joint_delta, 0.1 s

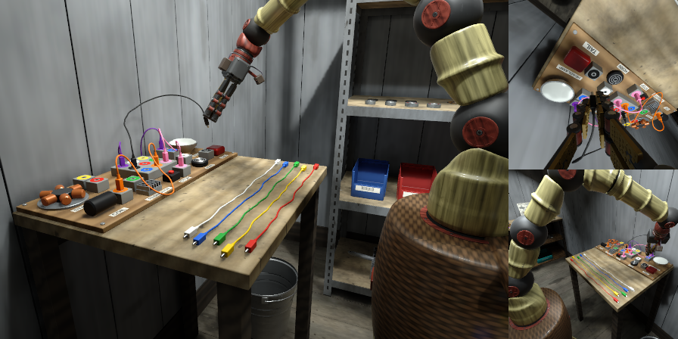R joints 25 28 2 89 38 54 -88, 718 -159 151, 38 38 -85, -67 74 3, 11. Torso joints 79. Base. Camera 191 737 310, 37 -87 -31, -92 -39 0

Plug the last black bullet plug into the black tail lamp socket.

R524489550553666449333489 B500500500
